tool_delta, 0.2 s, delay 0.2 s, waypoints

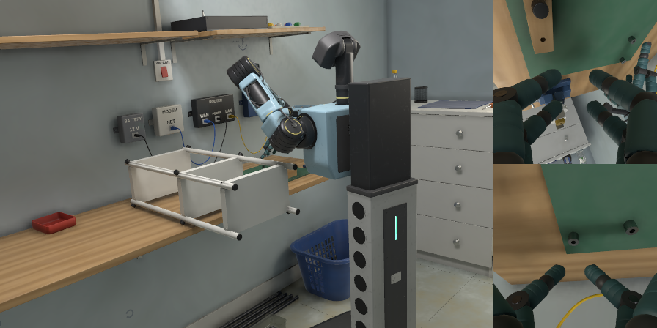R 95 484 2196, -24 93 29, -79 0 -62, 112, tips 19 -92 115, 19 92 115, -19 18 131, -19 -18 131. L 140 404 1967, 8 81 59, -73 -35 59, 26, tips 19 21 131, 19 -21 131, -19 -21 131, -19 21 131. Base. Camera 1346, -2 23 97, 100 8 0

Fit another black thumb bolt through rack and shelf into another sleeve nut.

R500500500500500500500t500500500i500499501m500500500r500500500 L520490517516527485499t500500500i500500500m500499500r500500500 B500500500
